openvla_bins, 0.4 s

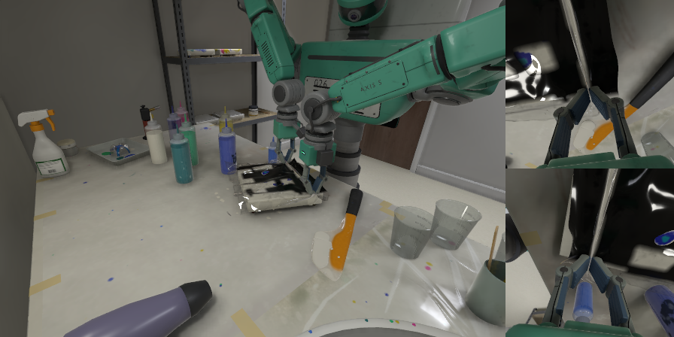R 108 -30 816, 1 90 44, -97 12 -22, 3. L 159 55 644, 1 90 45, 97 -12 22, 3. Base. Camera 397, -1 -89 -45

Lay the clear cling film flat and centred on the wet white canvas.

132 128 129 129 128 129 70 132 127 129 128 127 129 64 128 128 128
